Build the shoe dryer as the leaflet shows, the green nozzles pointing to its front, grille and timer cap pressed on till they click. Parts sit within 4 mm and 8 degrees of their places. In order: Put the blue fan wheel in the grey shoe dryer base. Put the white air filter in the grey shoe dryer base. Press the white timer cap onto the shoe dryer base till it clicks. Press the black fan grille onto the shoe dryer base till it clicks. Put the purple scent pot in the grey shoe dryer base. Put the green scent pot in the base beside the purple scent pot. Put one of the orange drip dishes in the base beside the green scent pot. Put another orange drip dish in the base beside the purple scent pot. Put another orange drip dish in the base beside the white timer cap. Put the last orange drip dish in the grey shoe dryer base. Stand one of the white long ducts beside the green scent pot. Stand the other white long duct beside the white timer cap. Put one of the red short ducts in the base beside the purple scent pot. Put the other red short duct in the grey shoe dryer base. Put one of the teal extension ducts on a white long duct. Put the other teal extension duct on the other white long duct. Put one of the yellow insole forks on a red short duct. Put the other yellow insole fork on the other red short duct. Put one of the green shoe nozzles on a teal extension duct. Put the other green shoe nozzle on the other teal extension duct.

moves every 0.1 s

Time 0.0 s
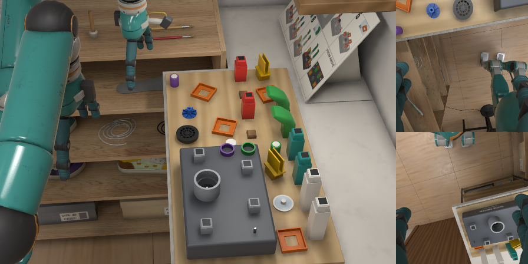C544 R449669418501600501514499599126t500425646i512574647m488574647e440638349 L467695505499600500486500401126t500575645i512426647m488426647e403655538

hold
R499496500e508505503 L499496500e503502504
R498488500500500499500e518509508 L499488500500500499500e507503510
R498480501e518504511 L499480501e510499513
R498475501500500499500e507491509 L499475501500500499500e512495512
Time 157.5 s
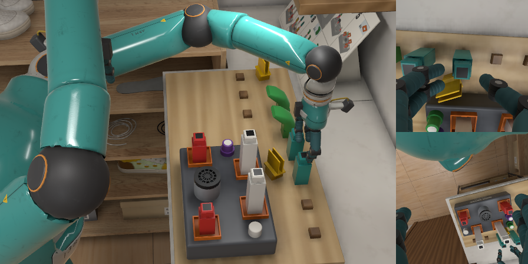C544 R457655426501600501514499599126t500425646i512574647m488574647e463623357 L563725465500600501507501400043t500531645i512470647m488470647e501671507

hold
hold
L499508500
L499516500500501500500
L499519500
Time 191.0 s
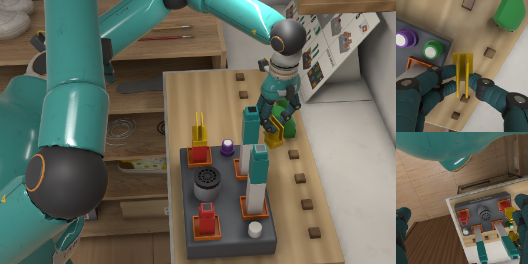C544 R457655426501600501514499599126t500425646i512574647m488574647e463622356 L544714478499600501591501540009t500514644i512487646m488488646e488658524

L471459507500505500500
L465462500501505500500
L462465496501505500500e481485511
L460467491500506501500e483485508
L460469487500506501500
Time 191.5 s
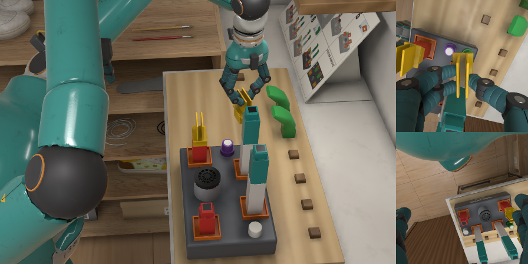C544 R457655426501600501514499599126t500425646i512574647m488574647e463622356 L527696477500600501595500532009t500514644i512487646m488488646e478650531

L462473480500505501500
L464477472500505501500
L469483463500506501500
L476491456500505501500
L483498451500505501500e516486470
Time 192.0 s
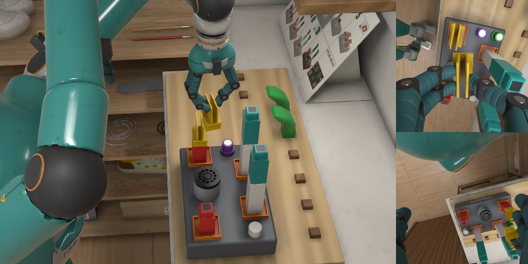C544 R457655426501600501514499599126t500425646i512574647m488574647e463622356 L508685457500600501598500521009t500514644i512487646m488488646e479643525

L488503450500506501500e517486465
L492506449499506501500
L494509449499505500500
L496511450500505500500
L498512454500504500500
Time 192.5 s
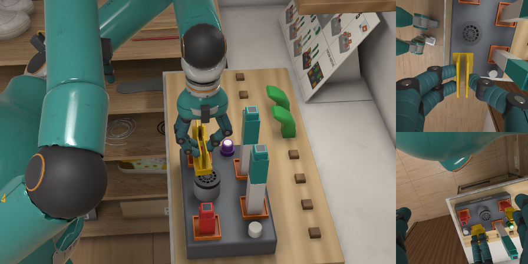C544 R457655426501600501514499599126t500425646i512574647m488574647e463622356 L504689429499600502599501511009t500514644i512487646m488488646e489638504

L502516464499503500500
L505520475499502500500
L506520486499502500500
L505517494e504504494
L503510498
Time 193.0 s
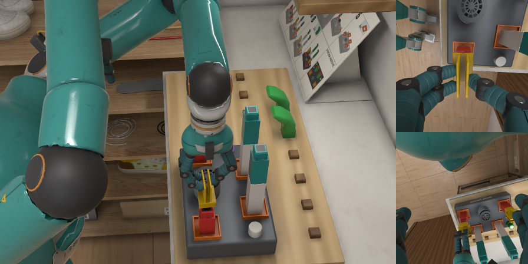C544 R457655426501600501514499599126t500425646i512574647m488574647e463622356 L506699419499600501600501507009t500514644i512487646m488488646e494641493

hold
hold
hold
L500502501499503501500
L501505501499505501500
L501506500499504501500
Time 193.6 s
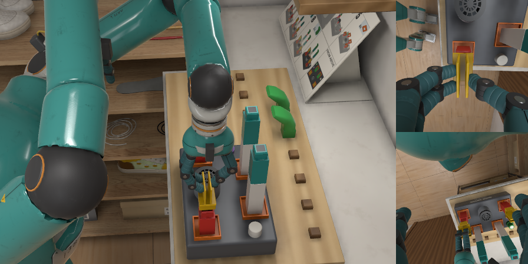C544 R457655426501600501514499599126t500425646i512574647m488574647e463622356 L506700419498600500600502504009t500514644i512487646m488488646e494642493

L500505500
L500504500
L500504500
L500505500
L500506500
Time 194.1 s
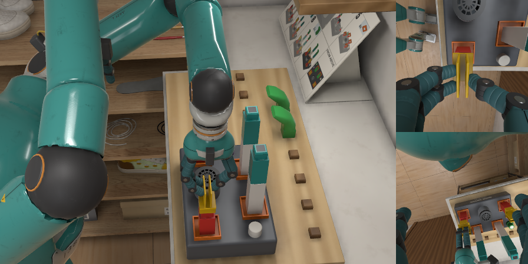C544 R457655426501600501514499599126t500425646i512574647m488574647e463622356 L506703419497600499600503502009t500514644i512487646m488488646e495644494

L500506500
L500507500
L500507500
L500507500
hold
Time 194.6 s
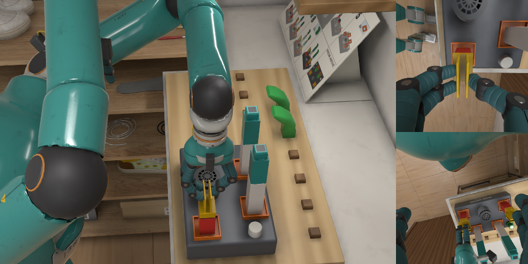C544 R457655426501600501514499599126t500425646i512574647m488574647e463622356 L506707419497600500600503502009t500514644i512487646m488488646e496645494

hold
L500500500
hold
Lt500486494i500511495m500512495
Lt500495499i500504499m500504499
Lt500501500i500499500m500499500
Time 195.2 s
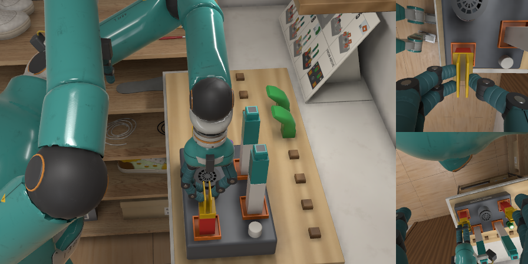C544 R457655426501600501514499599126t500425646i512574647m488574647e463622356 L506707419497600499600503502012t500515645i512486646m488487647e496645494

Lt500502500i500498500m500498500
Lt500503500i500497500m500497500
Lt500504500i500496500m500496500
Lt500513500i500488500m500486500
Li500488500
Lm500490500
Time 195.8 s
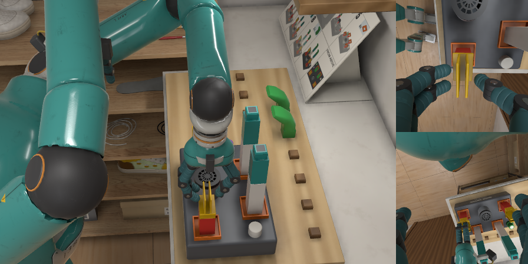C544 R457655426501600501514499599126t500425646i512574647m488574647e463622356 L506707419497600500600503502034t500527645i512476646m488476647e496645494

Lt500503500i500495500m500495500
L500498500
L499489502500502500500
L498479506500505500500
L496473515500508499500
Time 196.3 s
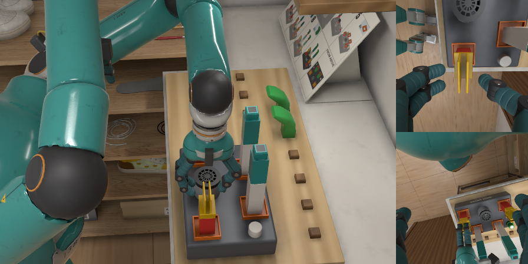C544 R457655426501600501514499599126t500425646i512574647m488574647e463622356 L506702421497600500600503499041t500530645i512471646m488471647e495644495

L494473526500510499500
L492479539500513500500
L489487548500514500500
L489495552500515500500e478505547
L490501553501516500500
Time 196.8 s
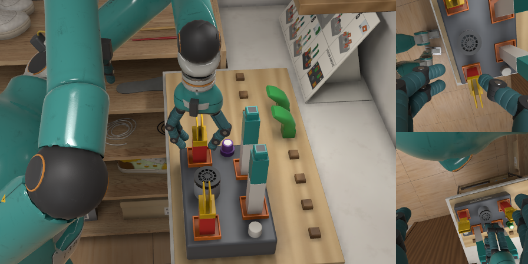C544 R457655426501600501514499599126t500425646i512574647m488574647e463623356 L502693439498600499597501477041t500530645i512471646m488471647e486643516

L494504553501517500500
L500507554501518500500
L508509553500518500500
L516510550500518500500
L523511546501518500500
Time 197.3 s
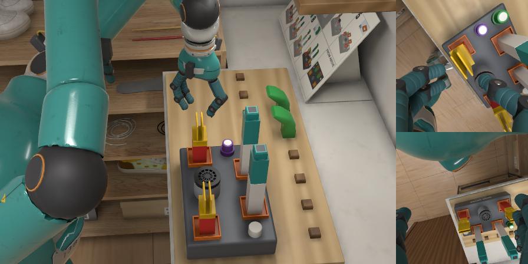C544 R457655426501600501514499599126t500425646i512574647m488574647e463623356 L503696471498600499583501444041t500530645i512471646m488471647e472653538

L529512544501519500500e484510516
L533513541501519500500
L537513538500519499500
L539514535500519499500
L541514534501518499500
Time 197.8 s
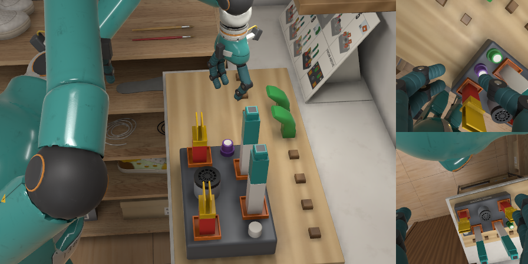C544 R457655426501600501514499599126t500425646i512574647m488574647e463623356 L522704494498600500558501419041t500530645i512471646m488471647e468658543

L543514533501518499500
L542514531501518499500
L542514531501517499500
L543514531500516499500e519505487
L542516530500515499500
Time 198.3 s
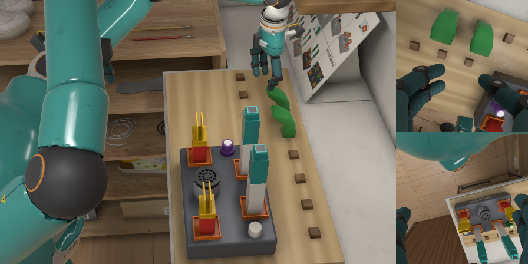C544 R457655426501600501514499599126t500425646i512574647m488574647e463623356 L545712512498600501529501404041t500530645i512471646m488471647e477662538

L539517528501514498500
L533519524501512499500
L526520518500510499500
L517520511500507499500
L510517506501505499500
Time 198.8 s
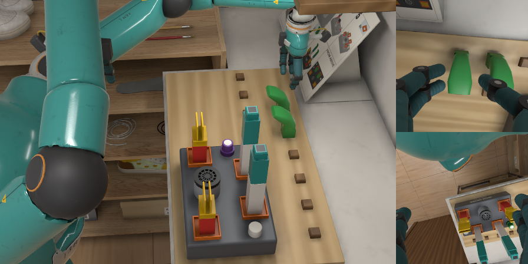C544 R457655426501600501514499599126t500425646i512574647m488574647e463623356 L560722524498600501509501400041t500530645i512471646m488471647e487668530

L505510502
L501503500500501499500
L500500499
hold
L500501499
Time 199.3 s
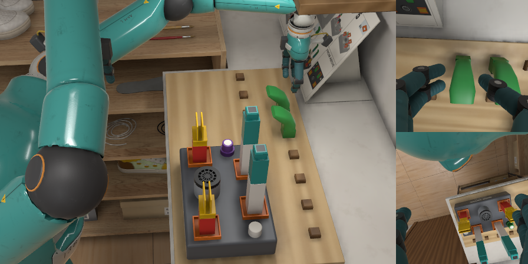C544 R457655426501600501514499599126t500425646i512574647m488574647e463623356 L561725525499600501506501400041t500530645i512471646m488471647e487669530

L500507500
L500513500
L499519500500499500500
L498523500
L497524500
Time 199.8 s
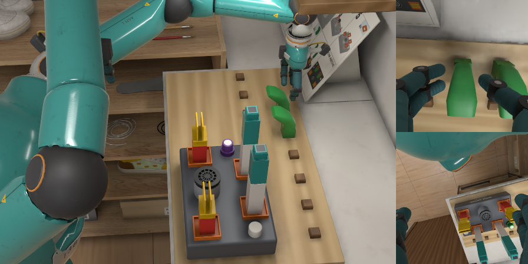C544 R457655426501600501514499599126t500425646i512574647m488574647e463623356 L561733524499600501507501400041t500530645i512471646m488471647e487672532

L496523500500499500500
L495520499
L494517499
L495513500
L496509500
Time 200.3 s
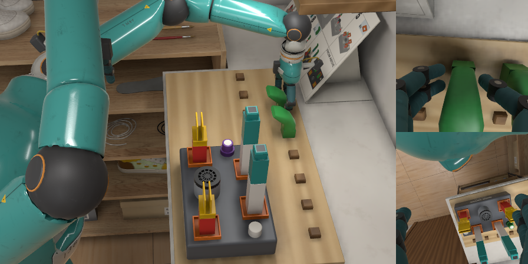C544 R457655426501600501514499599126t500425646i512574647m488574647e463623356 L558743524499600501508501400041t500530645i512471646m488471647e485676534

L497505500
hold
L500500500
hold
Lt500497501i500504501m500504500
Lt500496501m500505500
Lt500496500i500505500m500505500
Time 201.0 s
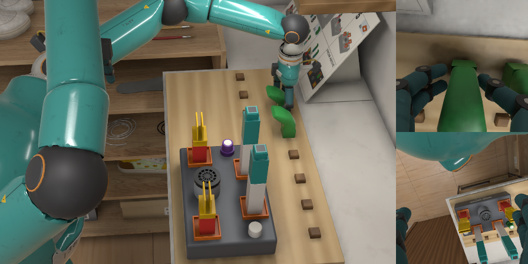C544 R457655426501600501514499599126t500425646i512574647m488574647e463623356 L557744524499600501508501400035t500527646i512474647m488475647e485676535

Lt500494500i500506500m500505500
Lt500494500i500506500m500505500
Lt500495500i500506500m500505500
Lt500496499i500504499m500503499
Lt500488495i500509496m500509497
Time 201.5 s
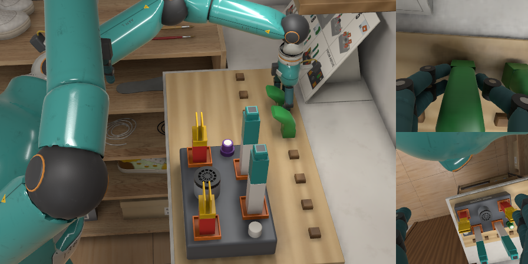C544 R457655426501600501514499599126t500425646i512574647m488574647e463623356 L557744524499600501508501400028t500524646i512478647m488478647e485676535

Lt500480491i500515494m500514494
Lt500478491i500517494m500516494
L500499500i500517494m500517494
L500491500
L500482500
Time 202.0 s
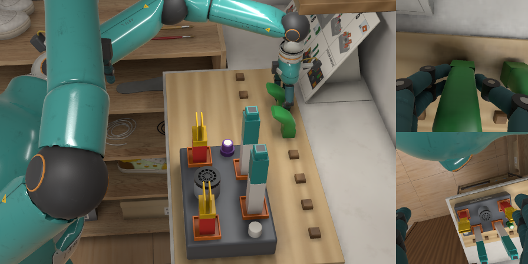C544 R457655426501600501514499599126t500425646i512574647m488574647e463623356 L558742524499600501508501400026t500521645i512479647m488479646e484675535

L498473498
L496467495
L490461489e491481503
L483460483
L477460477
